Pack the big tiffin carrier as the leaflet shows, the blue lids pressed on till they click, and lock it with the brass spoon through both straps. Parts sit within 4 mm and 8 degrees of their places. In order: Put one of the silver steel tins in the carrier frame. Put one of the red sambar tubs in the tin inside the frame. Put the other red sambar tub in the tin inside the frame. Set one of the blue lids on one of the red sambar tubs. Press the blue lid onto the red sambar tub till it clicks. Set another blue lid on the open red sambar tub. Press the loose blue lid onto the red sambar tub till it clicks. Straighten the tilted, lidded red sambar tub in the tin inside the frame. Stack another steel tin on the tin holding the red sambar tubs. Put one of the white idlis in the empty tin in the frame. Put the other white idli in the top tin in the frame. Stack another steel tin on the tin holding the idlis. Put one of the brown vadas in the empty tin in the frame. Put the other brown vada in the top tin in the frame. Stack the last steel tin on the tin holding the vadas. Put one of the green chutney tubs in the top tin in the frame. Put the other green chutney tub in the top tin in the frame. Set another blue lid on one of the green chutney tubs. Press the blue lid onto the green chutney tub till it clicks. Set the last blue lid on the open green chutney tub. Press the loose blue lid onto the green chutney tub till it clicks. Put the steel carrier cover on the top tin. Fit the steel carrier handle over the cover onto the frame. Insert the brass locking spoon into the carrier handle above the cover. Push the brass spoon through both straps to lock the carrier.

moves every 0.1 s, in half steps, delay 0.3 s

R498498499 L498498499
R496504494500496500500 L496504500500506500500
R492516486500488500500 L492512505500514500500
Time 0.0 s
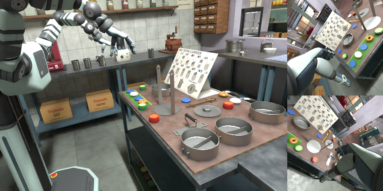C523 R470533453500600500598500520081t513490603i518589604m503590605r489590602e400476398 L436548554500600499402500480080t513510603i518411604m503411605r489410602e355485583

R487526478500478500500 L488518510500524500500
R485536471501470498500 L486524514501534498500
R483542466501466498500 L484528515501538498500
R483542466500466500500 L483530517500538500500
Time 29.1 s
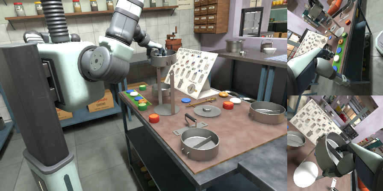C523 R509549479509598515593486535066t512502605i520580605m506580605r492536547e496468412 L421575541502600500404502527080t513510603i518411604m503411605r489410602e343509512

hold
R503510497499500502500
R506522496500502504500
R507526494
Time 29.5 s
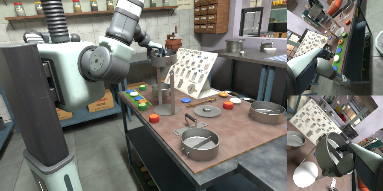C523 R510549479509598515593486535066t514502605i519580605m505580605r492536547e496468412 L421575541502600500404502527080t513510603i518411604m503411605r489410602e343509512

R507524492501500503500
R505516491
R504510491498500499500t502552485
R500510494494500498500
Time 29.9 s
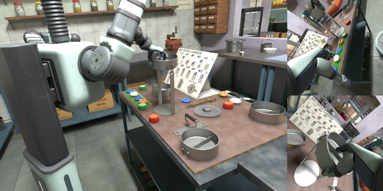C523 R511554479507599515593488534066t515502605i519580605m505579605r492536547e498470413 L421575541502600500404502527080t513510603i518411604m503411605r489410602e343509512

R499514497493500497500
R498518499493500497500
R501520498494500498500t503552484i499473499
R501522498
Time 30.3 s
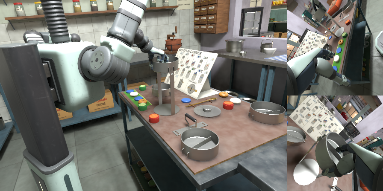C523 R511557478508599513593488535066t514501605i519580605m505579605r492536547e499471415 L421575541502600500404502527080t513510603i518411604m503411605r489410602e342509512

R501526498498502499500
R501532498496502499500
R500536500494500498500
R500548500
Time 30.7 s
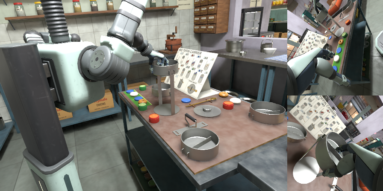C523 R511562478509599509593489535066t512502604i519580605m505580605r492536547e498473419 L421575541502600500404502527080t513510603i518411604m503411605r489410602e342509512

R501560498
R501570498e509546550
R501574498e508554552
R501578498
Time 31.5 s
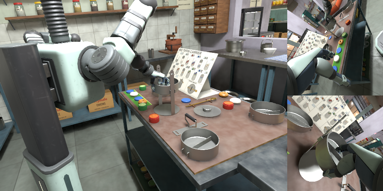C523 R511589479510599506593489536066t511502604i519580605m505580605r492536547e499488437 L421575541502600500404502527080t513510603i518411604m503411605r489410602e343509512

R501574498
R501558498
R501540498
R501528498t507552485
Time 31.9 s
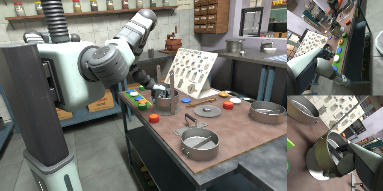C523 R511607479510599506593489536066t511502604i519580605m505580605r492536547e498501447 L421575541502600500404502527080t513510603i518411604m503411605r489410602e342509512

R501522498
R501512498500502500500
R501504498
hold
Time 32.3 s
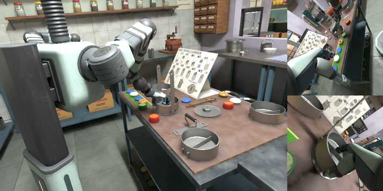C523 R511616479510599506593489536066t512501604i519580605m505580605r492536547e498510451 L421575541502600500404502527080t513510603i518411604m503411605r489410602e342509512

hold
Rt503528497i499486501m500487499
Rt500499500i500499500m500499500
Ri500501500m500501500
hold
Rt500501500i500501500m500501500
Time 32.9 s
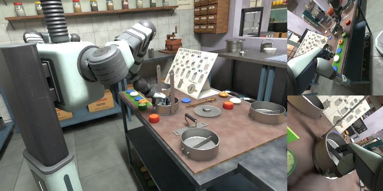C523 R511616479510599506593488536067t511501604i520580605m505580605r492536547e498512451 L421575541502600500404502527080t513510603i518411604m503411605r489410602e343509512

Rt501500500m500501500
Rt501497500i500504500m500505500
Rt501491499i500506500m500509500r500499504
Rt502489498i500507499m500507500
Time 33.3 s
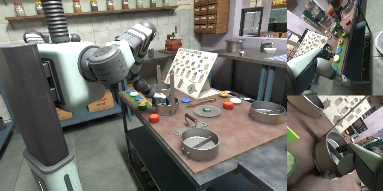C523 R511617479510599506593489535071t511498604i520582605m505582605r492536547e498512451 L421575541502600500404502527080t513510603i518411604m503411605r489410602e343509512

Rt502491497i500503499r500499504
Rr500499505
hold
Rt501501500r500499504
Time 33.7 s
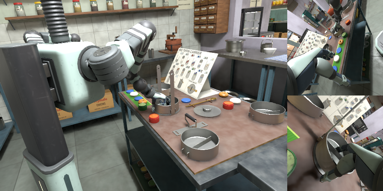C523 R511617479510599506593489535081t512488603i520589604m506590605r492535550e498512451 L421575541502600500404502527080t513510603i518411604m503411605r489410602e342509512

Rt501503501
Rt501506502
Rt501507503
Rt499503502
Rt498500501
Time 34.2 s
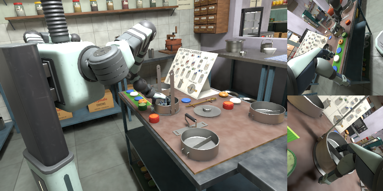C523 R511617479510599506593489535081t514487601i520589604m506590605r492534555e498512451 L421575541502600500404502527080t513510603i518411604m503411605r489410602e342509512

R501500498
Rt498501500
hold
hold
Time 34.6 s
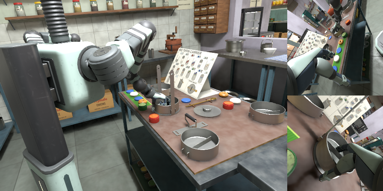C523 R511617479510599506593489535081t514489603i520589604m506590605r492534555e498512451 L421575541502600500404502527080t513510603i518411604m503411605r489410602e342509512

R503488499
R503466499
R503450499498498499500t500502501e510460480
R503444499496496499500t501500500
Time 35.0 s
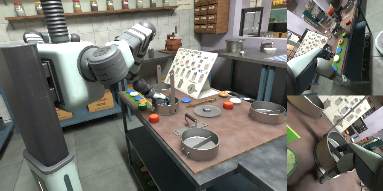C523 R511617479510599506593489535081t512488603i520589604m506590605r492534555e497512452 L421575541502600500404502527080t513510603i518411604m503411605r489410602e343509512

R507444503494492500500
R512452509490488498500
R527460514485482494500t500499500
R542464520481478493500
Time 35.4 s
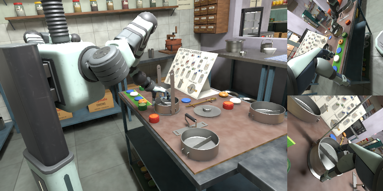C523 R512608479511599505592488537081t512491604i520589604m506590605r492534555e499504448 L421575541502600500404501527080t513510603i518411604m503411605r489410602e343510512

R560464523479476492500
R577462523479474492500
R592462517482476491500
R598464511486480492500
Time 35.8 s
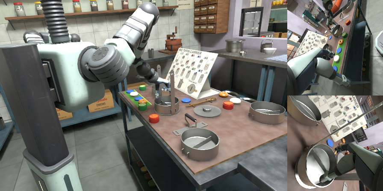C523 R519597483515599494585491551081t513489603i520589604m506590605r492534555e501496442 L421575541502600500404502527080t513510603i518411604m503411605r489410602e343510512

R600468506488484493500
R601474499489486494500
R602486489490486492500
R598500477490486492500
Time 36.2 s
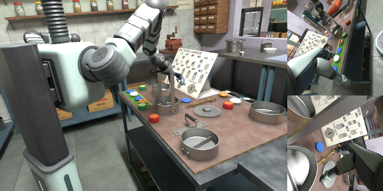C523 R539590487522596484575494566081t513489603i520589604m506590605r492534555e507492435 L421575541502600500404502527080t513510603i518411604m503411605r489410602e342510512

R591520464490486492500
R578542450490486492500
R572556446491484490500
R567558446490482488500
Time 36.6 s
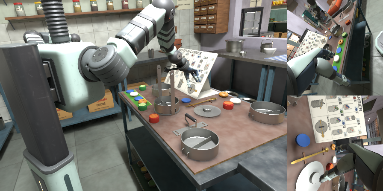C523 R559587485529593479569495573081t513489603i520589604m506590605r492534555e514494429 L421575541502600500404502527080t513510603i518411604m503411605r489410602e342510511

R570548456488480487500
R581530473487478484500
R587518490487476484500
R584512504489478485500
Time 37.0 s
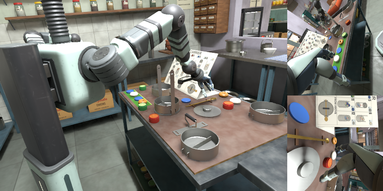C523 R578600473540588475557498582081t513489603i520589604m506590605r492534555e522501425 L421575541502600500404502527080t513510603i518411604m503411605r489410602e342510511

R566518508492482486500
R538528506496490492500
R516526502500496496500
R504512500
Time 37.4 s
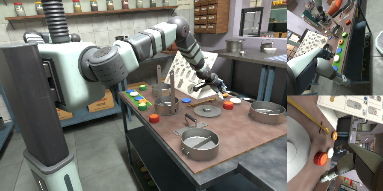C523 R595603472552581474544500590081t513489603i520589604m506590605r492534555e526511426 L421575541502600500404502527080t513510603i518411604m503411605r489410602e342510511

hold
R499498497500500500500
hold
hold
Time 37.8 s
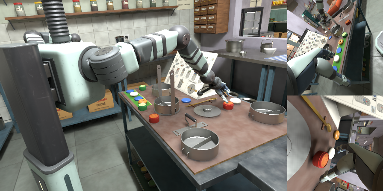C523 R600608473557579476540500592081t513489603i520589604m506590605r492534555e527519427 L421575541502600500404501527080t513510603i518411604m503411605r489410602e342510511

Rm500499500
Ri498500500m499485499
Ri495500500m498462489
Ri494500500m499452469
Ri495500500m501465462
Rm501483472
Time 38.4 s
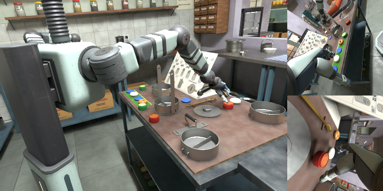C523 R600608473557579475540500592081t513489603i520589604m505586605r492534555e527519427 L421575541502600500404502527080t513510603i518411604m503411605r489410602e342510511

hold
Rm500498494
Rm500500495
Rt500503501i500497501
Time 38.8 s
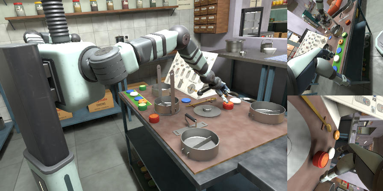C523 R600608473556579475540500592062t513490603i513589604m505538569r492534555e527519427 L421575541502600500404502527080t513510603i518411604m503411605r489410602e342510511

Rt500507501i500493501
Rt500510501i500490501
Rt500506501i500495501
Rt500511501i500491502m500500498r500500498
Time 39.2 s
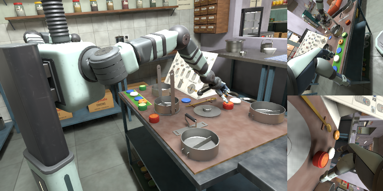C523 R600608473556579475540500592060t513490603i513589604m505537563r492534555e527519427 L421575541502600500404502527080t513510603i518411604m503411605r489410602e342510511

Rt500501500i500498500m500499500r499500500
R501506496t500502500i500496500r499500500
R506516496t500506500i500492500m500500499r500500499
R508524495t500499500i500501500m500500501r501500501
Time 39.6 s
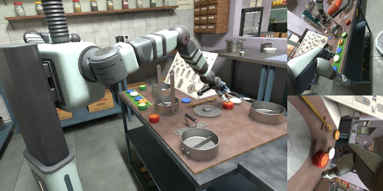C523 R600608473556579475540500592046t513500605i513580606m505537562r492534555e527519427 L421575541502600500404502527080t513510603i518411604m503411605r489410602e342510511

R506526496i500504499
R501528496t500495499r500500501
R500526496
R499518497
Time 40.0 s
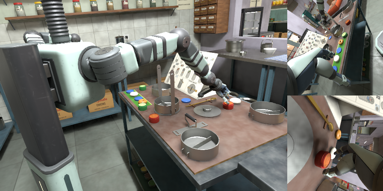C523 R602611473556579475540500592037t513505605i513572606m505537561r492534554e527522428 L421575541502600500404502527080t513510603i518411604m503411605r489410602e342510511

R499508497
hold
hold
Rt500504500i500495500
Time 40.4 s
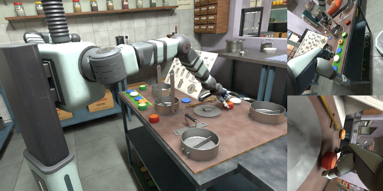C523 R602617472556579475540500592045t513500604i513579605m505536563r492534555e528527428 L421575541502600500404501527080t513510603i518411604m503411605r489410602e342510511

Rt500506500i500493500
Ri500493500
Rt500505500i500494500
Rt500504500i500494500
Rt500504500i500494500
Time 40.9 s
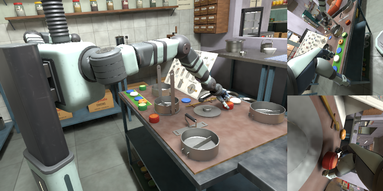C523 R602617472556579475540500592040t513503604i513575605m505536563r492534555e528528428 L421575541502600500404502527080t513510603i518411604m503411605r489410602e342510511

Rt500501500i500497500
Rt500508500i500491500m500500498r500500499
Rt501515499i501485498m500500497r500500497
Rt501518499i501483498
Rt501520498i502482497m500500497
Rr500500498
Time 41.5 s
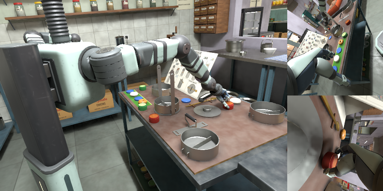C523 R602617472556579475540500592034t513506604i513569605m505536562r492534555e528528428 L421575541502600500404502527080t513510603i518411604m503411605r489410602e342510511

Rm500500497r500500498
Ri501482497r500500498
hold
Rm501500497r500500498
hold
R499488497
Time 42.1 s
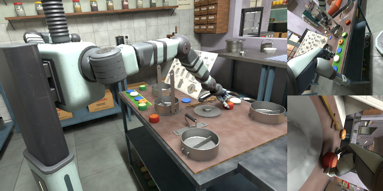C523 R602617472556579475540500592032t513508605i513568605m505536557r492534551e528528428 L421575541502600500404502527080t513510603i518411604m503411605r489410602e342510511

R497466497m500501498r500501498e504474491
R481448489502502501500
R457442473
R433444462500504500500
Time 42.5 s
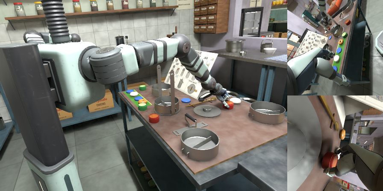C523 R602616472556579475540500592032t513508605i512568605m506536554r492534549e528527428 L421575541502600500404501527080t513510603i518411604m503411605r489410602e342510511

R419450455500508500500r500501499
R411460452500508500500
R408468450498508499500
R405474451498510499500
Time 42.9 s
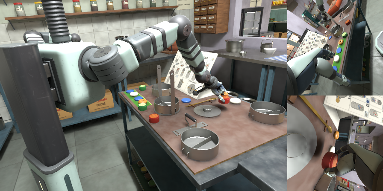C523 R591604466556579475542499591032t513508605i512568605m506537553r492535547e527510424 L421575541502600500404501527080t513510603i518411604m503411605r489410602e342510511

R404478455500510500500
R400482458499508502500
R398488459497510501500
R396494465498510499500
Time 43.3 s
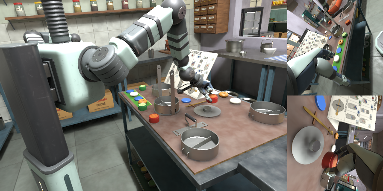C523 R571597456554579471548499588032t513508605i512568605m506537553r492536547e522496420 L421575541502600500404501527080t513510603i518411604m503411605r489410602e342509512

R395498471500510500500
R394504480500508500500
R394508486498508499500
R393512496e404532584
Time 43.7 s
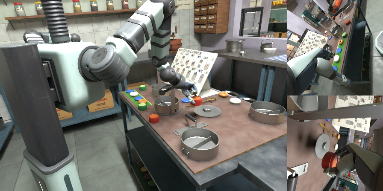C523 R548595448552579468553500585032t513508605i512568605m506537553r492536547e513490426 L421575541502600500404501527080t513510603i518411604m503411605r489410602e342509512

R394514509500502500500t500519497e404534569
R406510529502496501500e430528544
R424502548500488500500e463516520
R448496566500478500500e483500504
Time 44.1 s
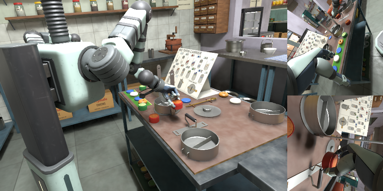C523 R525597446551579465556500583032t513508605i512568605m506537553r492536547e494494445 L421575541502600500404502527080t513510603i518411604m503411605r489410602e342509512

R473490577500468500500
R494488579501464503500
R510490570501462503500
R521496559500462500500
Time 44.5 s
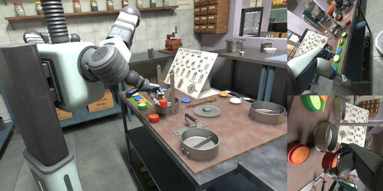C523 R510597459555578472545500589032t513508604i512568605m506537553r492536547e483497451 L421575541502600500404502527080t513510603i518411604m503411605r489410602e343509512

R527504548500462500500
R533512542502462501500e570498462
R545520540502462501500e580506453
R553522535502468501500
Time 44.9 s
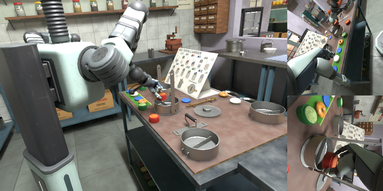C523 R512596475560579488519501598032t512508604i512568605m506537553r492536547e491494446 L421575541502600500404502527080t513510603i518411604m503411605r489410602e343509512

R554520527502480501500
R540514517503490499500
R517506506500496500500
hold
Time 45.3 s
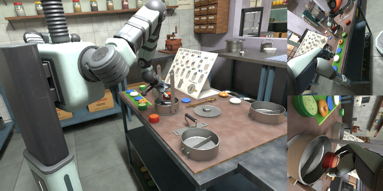C523 R523600484561579503495500600032t512508604i512568605m506537553r492536547e507495437 L421575541502600500404502527080t513510603i518411604m503411605r489410602e342510512

hold
R500498496
hold
hold
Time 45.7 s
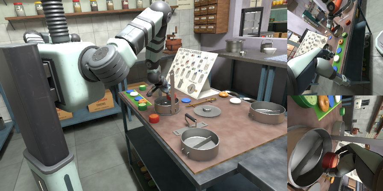C523 R526602486561579505492500600032t512508604i512568605m506537553r492536547e511497434 L420575541502600500404502527080t513510603i518411604m503411605r489410602e342510511

R500500496
hold
hold
hold
R501516496
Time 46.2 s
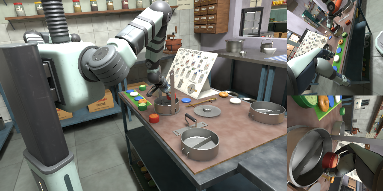C523 R526602486561579505492500600032t512508604i512568605m506537553r492536547e512497434 L421575541502600500404502527080t513510603i518411604m503411605r489410602e342510512

R501532496499500502500
R501538496
R500538496t499518498
R499536497
R499530497
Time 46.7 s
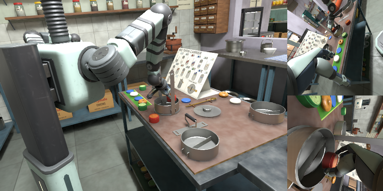C523 R526605485561579505492500600032t512508604i512568605m506537553r492536547e512500435 L421575541502600500404502527080t513510603i518411604m503411605r489410602e342510512

R501516498
R500504496
R500500496t502519498
hold
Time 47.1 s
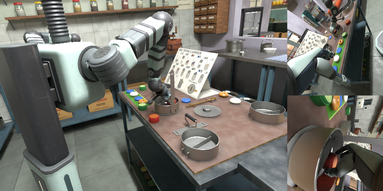C523 R526614485561579505492501600032t511508604i512568605m506537553r492536547e513506439 L421575541502600500404502527080t513510603i518411604m503411605r489410602e342510512

hold
Li499500500m500506500r500501500
Li498500500m500528495r500517501
Li496500500m501547477r501544490
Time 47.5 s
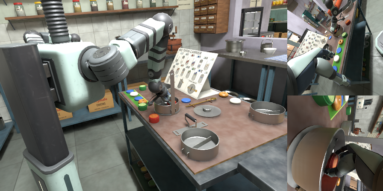C523 R526614485561579505492500600032t511508604i512568605m506537553r492536547e513507439 L421575541502600500404502527080t513510603i518411604m503411605r489410602e342510512

Li496500500m502544463r502553464
Lm503525466r502538456
hold
Lm500502493
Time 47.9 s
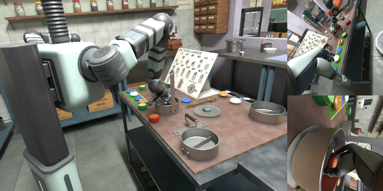C523 R526614485561579505492500600032t511508604i512568605m506537553r492536547e513507439 L421575541502600500404502527073t513510603i516411604m503438600r490429602e342510512

Lm500500495r500500495
Rt501514499i502486498 Lr500499496
Rt500505500i500495500
Rt500499500i500501500
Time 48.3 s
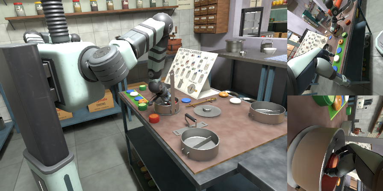C523 R526614485561579505492500600032t512508604i512568605m506537553r492536547e513507439 L421575541502600500404502527060t513511603i513412604m505463566r492467559e342510512

hold
Rt500499500i500501500
hold
Rt500497500i500503500
Rt500497500i500504500
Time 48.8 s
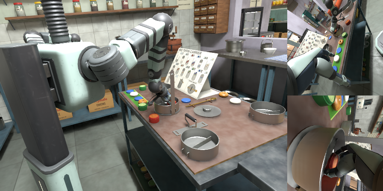C523 R526614485561579505492501600036t511505604i512570605m506537553r492536547e513507439 L421575541502600500404502527060t513511603i513412604m505463562r492466555e342510512

Rt500498500i500503500
Rt501501500m500499504r500499504
R501496498m500499506r500499505 L502498494t500498501i500502501
R501478498m500499507r500500505 L517504478502502501500t500495501i500505501
R497458497i501500500m500500505r500499505 L533508459503504499500t500492501
R488448491499498504500m500500504r500499504 L550512442505506498500t500495501i500505500
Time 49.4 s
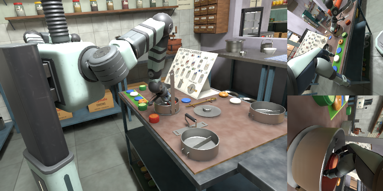C523 R526614485561579505492501600039t511503604i512573605m506537554r492536547e513507439 L421575541502600500404502527060t513511603i513412604m505463562r492466555e342510512

R478446485499496508500e502452467 L562518427505508498500i500504500
R456454469499490515500 L566520422505510498500
R440466450499486521500 L568520421505510498500
R446478435496482526500 L568518421505510498500t500499499
